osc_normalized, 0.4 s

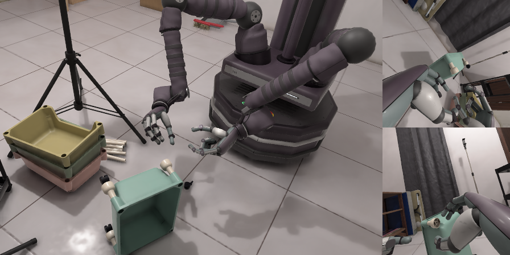R 703 -129 320, 48 79 -38, 81 -22 54, 47, tips 15 10 140, 24 73 140, 6 73 140, -9 33 68, -22 32 62. L 639 -58 328, 37 -92 -13, -80 -39 45, 27, tips 16 -11 140, 15 -71 141, 6 -35 80, -9 -32 70, -22 -31 62. Camera 1334 326 1024, -67 -38 -63, -57 82 11

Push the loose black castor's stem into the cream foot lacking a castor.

[-0.344, -0.235, 0.013, -0.132, -0.211, 0.177, 0.19, 0.000, 0.000, 0.000, 0.000, 0.000, 0.000, 0.000, 0.000, 0.000, 0.000, -0.006, 0.007, 0.000, 0.000, 0.000, -0.186, -0.045, -0.389, 0.275, 0.127, 0.522, 0.70, 0.000, -0.028, 0.001, 0.000, 0.024, -0.003, 0.000, 0.000, 0.000, 0.000, 0.000, 0.000, 0.000, 0.000, 0.000]
